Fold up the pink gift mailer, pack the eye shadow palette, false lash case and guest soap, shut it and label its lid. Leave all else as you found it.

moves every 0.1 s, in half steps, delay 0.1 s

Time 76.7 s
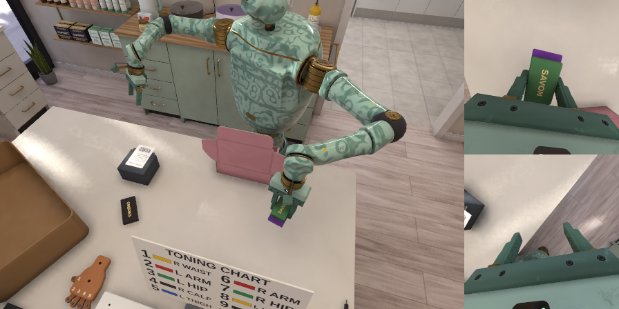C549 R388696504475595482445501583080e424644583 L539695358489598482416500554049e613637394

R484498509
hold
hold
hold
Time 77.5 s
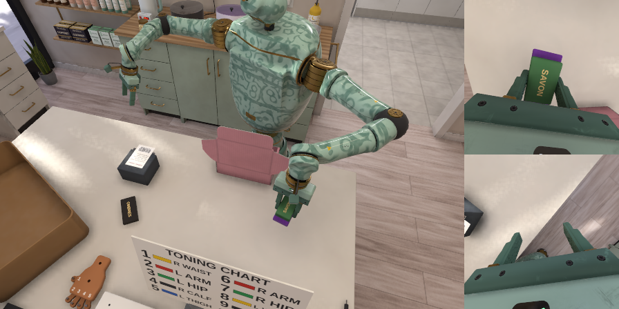C549 R383696501474595482442500582080e421644581 L544695359489598482413500550049e615637396

B503481560
B504478568
B504477571
B504477571
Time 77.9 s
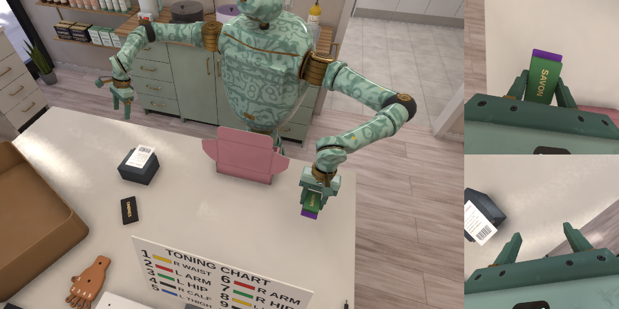C549 R382696475478595477428500570080e406644563 L567695365493598480406500533049e629637414

B504477570
B503479563
B503483551
B502487540
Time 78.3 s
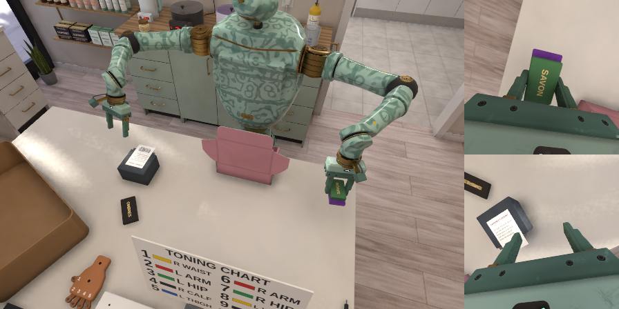C549 R386696448483595474416500554080e392644538 L589695377497598479401500514049e640637438

B501492526
B501496513
B499497510
B497494520
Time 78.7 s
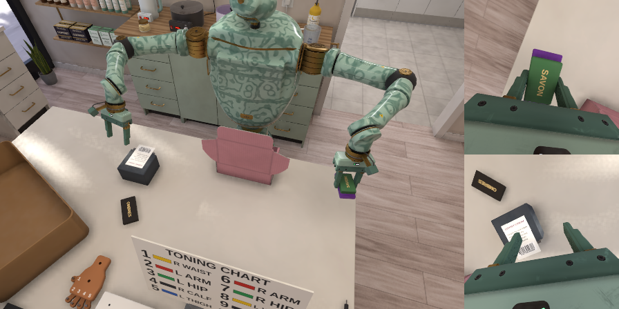C549 R389696439485595473413500549080e388644527 L596695381498598479400500507049e644637448

B496489535
B495485549
L500498502 B494482559
B493480566
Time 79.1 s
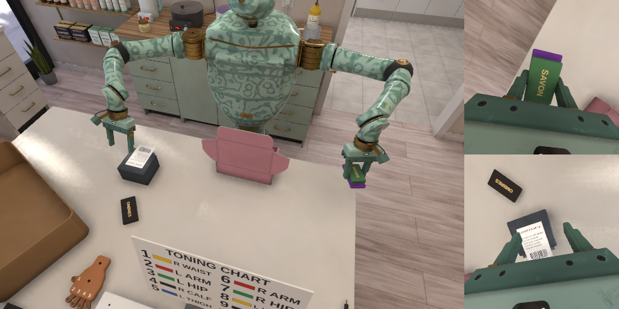C549 R396696427488595471407500538080e385644516 L608695394501598479400500495049e647637463

B493478572
B493477572
B493478570
B494481561
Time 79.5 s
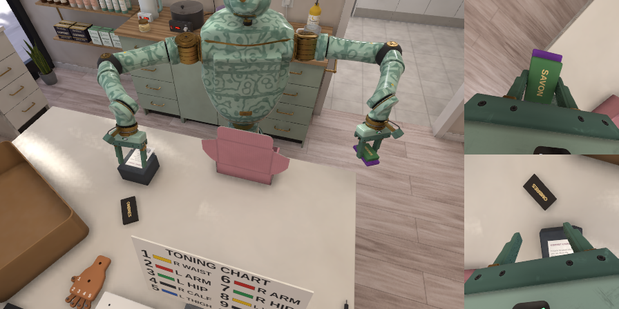C549 R412696406495595469402500517080e382644491 L627695419505598480403500474049e650637494

B494484552
B495487541
B497492526
B499496512
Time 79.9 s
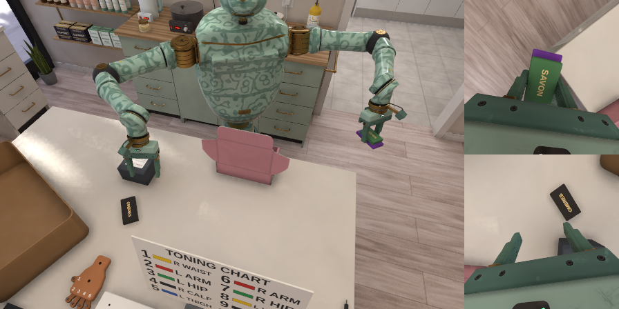C549 R425696395499595469400500503080e384644473 L636695438508598481408500461049e648637518

hold
hold
hold
hold
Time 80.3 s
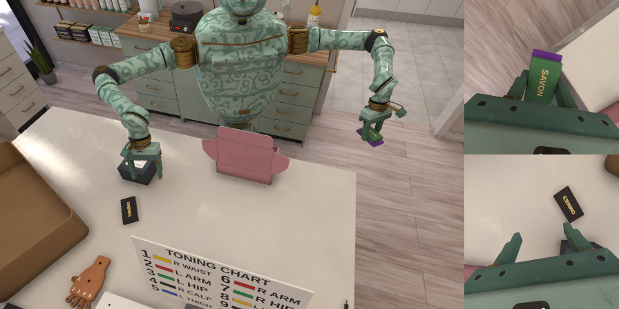C549 R427696394499595469400500502080e384644470 L636695440508598481408500460049e648637521

R474512489504488500500
R449526474508476502500
R427536465510466502500
R417540461510462502503
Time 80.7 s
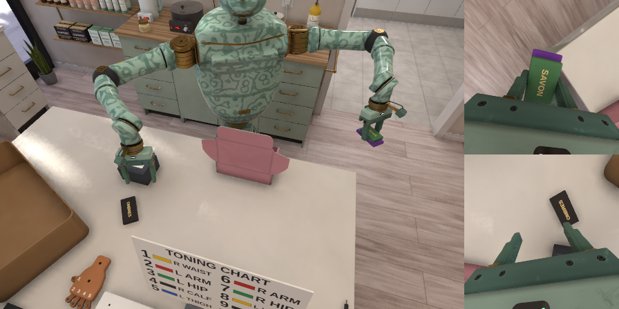C549 R419700390502596473401499490080e385645470 L636695439508598481408500460049e648637521

R423538465510466502500
R437530472508472502500
R465516485502484500500
R488504498500494500500
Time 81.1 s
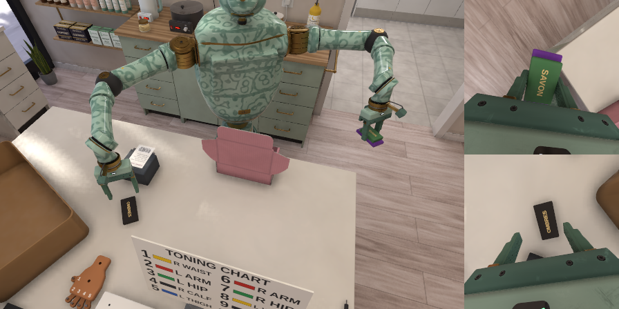C549 R404707383507598481406501467080e388648466 L636695439508598481408500460049e648637521

R498498502
hold
R500500500
hold
hold
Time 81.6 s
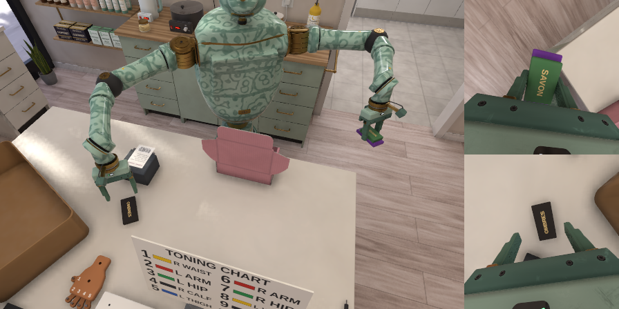C549 R404707383507598480406500466083e388648465 L636695439508598481408500460049e648637521

hold
R498538500
R496576498
R494596498
R494596500
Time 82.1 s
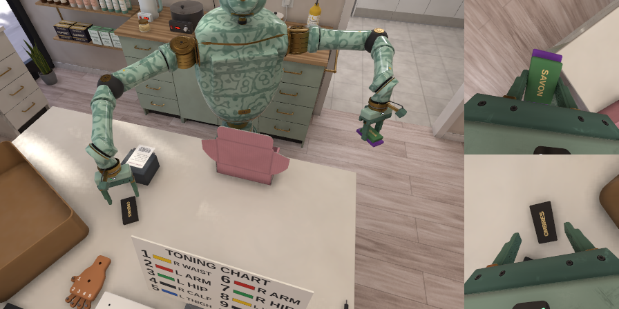C549 R404715383508598481406501466083e389651465 L636695440508598481408500460049e648637521

R498578500
R500554500498502502460
R500528502500502502460
R498508502500500500460
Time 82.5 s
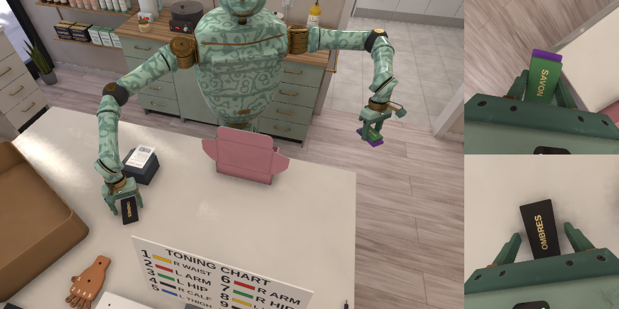C549 R403732383507598480406500467078e392657463 L636695439508598481408500460049e648637521

R498504500500500500460
R498498500500500500490
R498472502500500500490
R500438502500500500490e486468509
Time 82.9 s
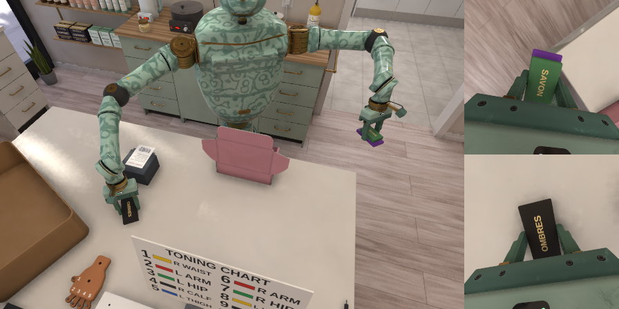C549 R403733383507598480406500467055e392658462 L636695439508598481408500460049e648637521

R502404504498506500500
R508388508500514500500
R525390519502522498500
R549404534502526498500
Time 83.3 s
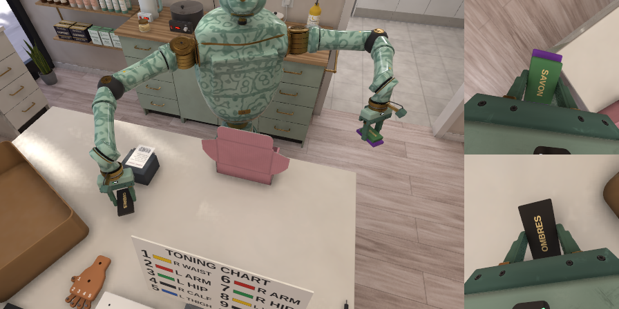C549 R404715383506598479404499472055e388650465 L636695439508598481408500460049e648637521

R570428551500528500500
R582450561500528500500
R582466559502526498500
R572476553502524498500
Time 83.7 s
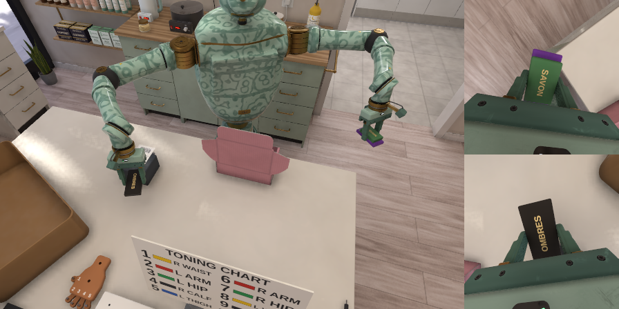C549 R417699393501598478400499492055e384645470 L636695439508598481408500460049e648637521

R543488532
R516494513
hold
hold
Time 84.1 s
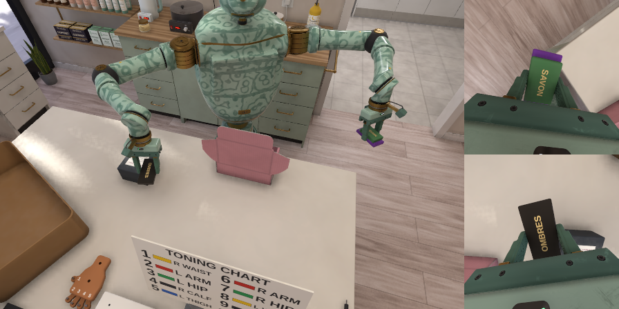C549 R427696400499598479400500502055e384644471 L636695439508598481408500460049e648637521

hold
hold
R500500500
hold
R502498500
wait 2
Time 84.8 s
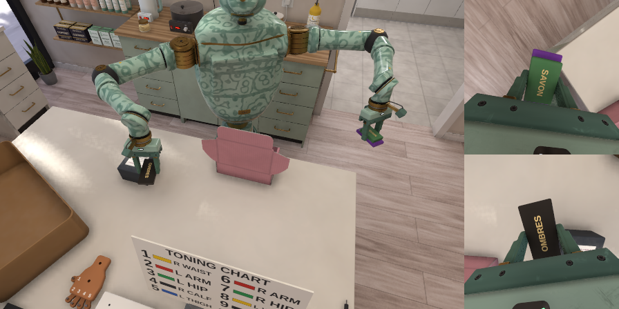C549 R427696400500598479400500502055e384644470 L636695439508598481408500460049e648637521

hold
B499502497
B496510487
R500498502 B491520473
B488529460
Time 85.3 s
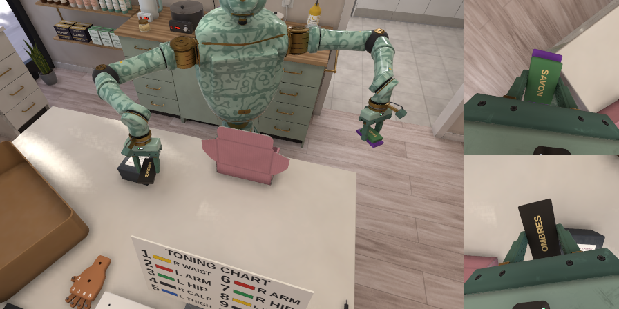C549 R426696402499598479400500504055e385644473 L636695438508598481408500461049e649637520

B486535453
B485538449
B486536452
B488531458
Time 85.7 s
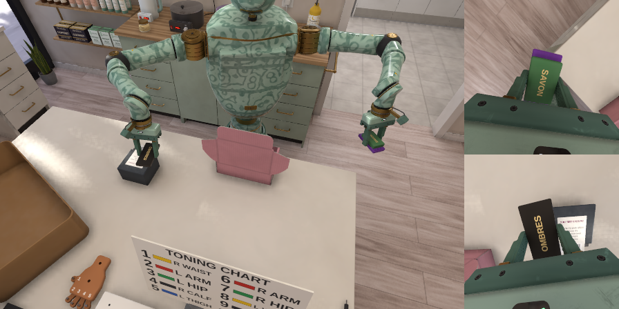C549 R422696423496598479401500517055e390644499 L635695430505598480403500474049e658637509

B490523468
B494512483
B496507490
B493510485
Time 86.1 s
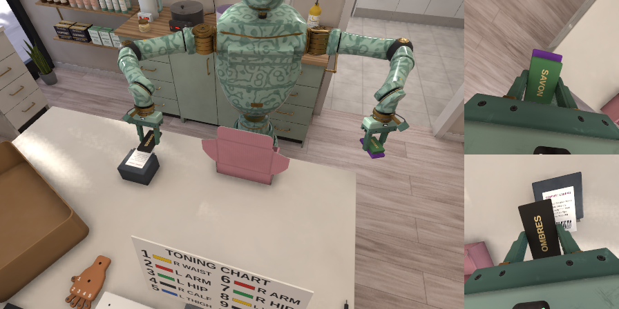C549 R421695437494598480404500526055e396644516 L633695425503598479401500483049e664637501

B487518473
B481526461
B478531453
B477532450
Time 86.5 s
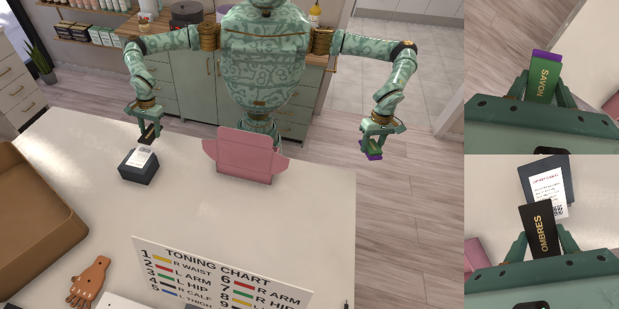C549 R419696451493598480406500534055e402644531 L631695422502598479400500491049e667637495

B477531452
B480527459
B485521469
B492511484
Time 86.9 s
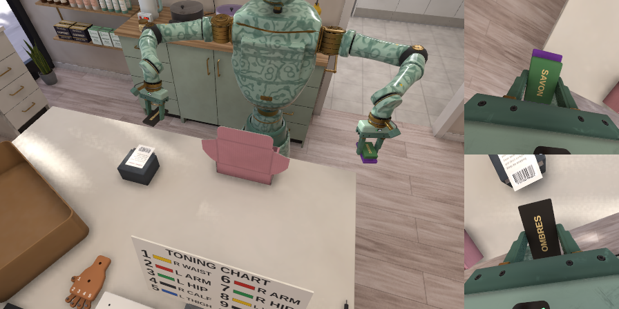C549 R420696476490598481411500546055e414644558 L626695418499598479400500505049e672637486

hold
hold
hold
hold
